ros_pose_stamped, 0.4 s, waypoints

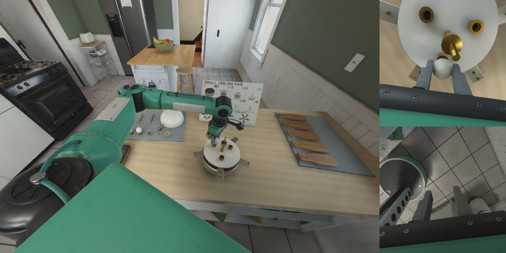R 241 -563 301, 0 0 -100, -2 -100 0, 38. L 552 133 158, -1 0 -100, -98 18 1, 34. Base. Head 30 45. Camera 124 39 676, 61 35 -71, 50 -87 0
right_pose: {position: {x: 0.2413, y: -0.5634, z: 0.3008}, orientation: {x: 1.000, y: -0.010, z: 0.002, w: 0.000}}
right_gripper: {position: 0.0379}
left_pose: {position: {x: 0.5520, y: 0.1332, z: 0.1585}, orientation: {x: 0.641, y: -0.767, z: -0.004, w: 0.001}}
left_gripper: {position: 0.0336}
base: {forward: 0.0000, left: 0.0000, turn_left: 0.000}
head: {pan: 0.522, tilt: 0.786}

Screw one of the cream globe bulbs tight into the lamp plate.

right_pose: {position: {x: 0.2411, y: -0.5635, z: 0.3008}, orientation: {x: 1.000, y: -0.009, z: 0.003, w: 0.001}}
left_pose: {position: {x: 0.5511, y: 0.1335, z: 0.1577}, orientation: {x: 0.247, y: -0.969, z: -0.005, w: 0.000}}
left_gripper: {position: 0.0296}
